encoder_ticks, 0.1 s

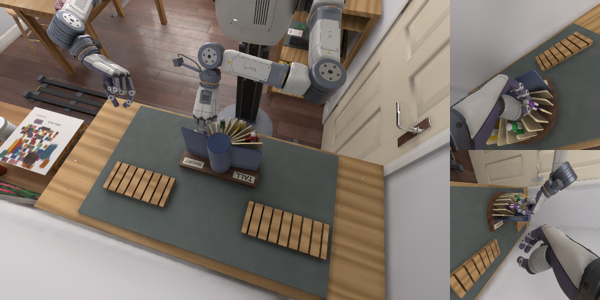R joints 92 71 -85 95 131 -57 -108, 585 -297 1150, 66 20 -73, -29 96 0, 15, tips 15 32 124, 24 62 125, 6 62 126, -10 40 66, -22 39 59. L joints 82 10 -84 102 46 -96 93, 520 -69 1043, -1 -5 -100, -100 -8 1, 5, tips 14 -38 124, 23 -58 125, 6 -58 125, -10 -43 56, -22 -42 51. Torso joints 756. Base. Camera 910 128 1678, -43 -13 -89, -27 96 -1
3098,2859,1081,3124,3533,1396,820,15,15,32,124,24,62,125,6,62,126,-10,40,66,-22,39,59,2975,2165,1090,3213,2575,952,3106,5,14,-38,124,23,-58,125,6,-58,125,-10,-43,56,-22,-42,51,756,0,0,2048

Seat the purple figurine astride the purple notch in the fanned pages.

3098,2859,1081,3125,3533,1396,820,16,15,31,124,24,62,125,6,63,126,-10,40,66,-21,39,59,2965,2165,1082,3215,2562,956,3113,0,15,-46,122,22,-53,123,6,-54,123,-10,-43,55,-22,-42,51,756,0,0,2048
